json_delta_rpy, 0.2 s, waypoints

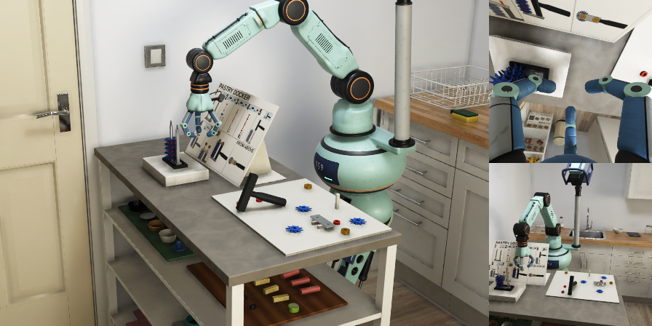R 550 -71 1027, 0 0 -100, 32 95 0, 48, tips 0 -32 133, 28 16 133, -27 16 133. Base. Camera 1498 1942 1717, -46 -82 -33, -88 48 1

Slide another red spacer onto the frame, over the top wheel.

{"arm": {"position": {"x": -14.6, "y": 47.3, "z": -19.0}, "rotation": {"roll": 0.1, "pitch": 0.2, "yaw": 0.5}, "thumb": {"thumb_x": 0.0, "thumb_y": 0.5, "thumb_z": -0.6}, "index": {"index_x": 0.1, "index_y": 0.1, "index_z": -0.1}, "middle": {"middle_x": -0.2, "middle_y": 0.0, "middle_z": 0.0}}}
